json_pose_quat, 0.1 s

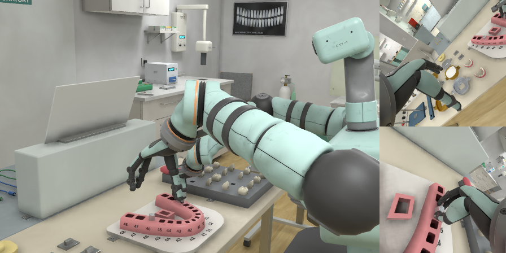R 549 -33 57, 1 3 -100, 83 -55 -1, 15, tips 12 26 104, 20 53 105, 4 53 104. L 348 371 267, 0 0 -100, -100 0 0, 81, tips 13 10 103, 18 -89 104, 3 -90 105. Base. Camera -63 947 556, 50 -84 -23, -86 -52 2
{"right": {"position": [0.549, -0.033, 0.057], "rotation": [0.013, -0.881, -0.472, -0.012], "gripper": 0.015, "thumb": [0.012, 0.026, 0.104], "index": [0.020, 0.053, 0.105], "middle": [0.004, 0.053, 0.104]}, "left": {"position": [0.348, 0.371, 0.267], "rotation": [0.001, -0.707, 0.707, 0.000], "gripper": 0.081, "thumb": [0.013, 0.010, 0.103], "index": [0.018, -0.089, 0.104], "middle": [0.003, -0.090, 0.105]}, "base": [0.000, 0.000, 0.000]}

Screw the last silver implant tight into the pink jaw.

{"right": {"rotation": [0.012, -0.877, -0.480, -0.012], "gripper": 0.024, "thumb": [0.012, 0.021, 0.104], "index": [0.020, 0.058, 0.105], "middle": [0.004, 0.058, 0.104]}, "left": {"rotation": [0.000, -0.707, 0.707, -0.001]}}
